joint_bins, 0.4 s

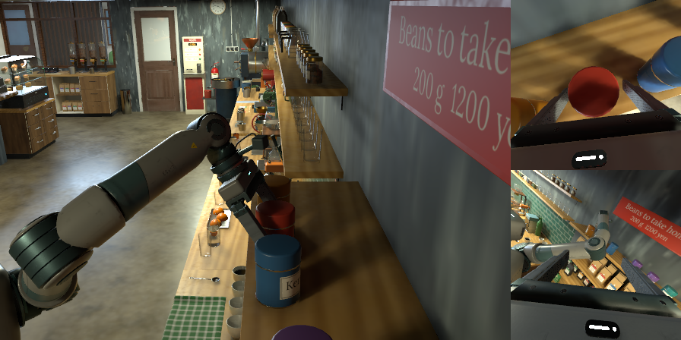R joints 103 38 -19 122 -69 72 12, 339 -75 181, 21 96 -17, 92 -14 36, 128. L joints 126 -16 73 94 78 90 -51, 547 541 28, 45 31 -83, 57 -82 0, 128. Torso joints 946. Camera 1122 -72 476, -68 65 -33, 69 72 -1

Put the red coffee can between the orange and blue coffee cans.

128 128 128 128 128 128 128 255 134 126 124 126 122 134 129 255 128
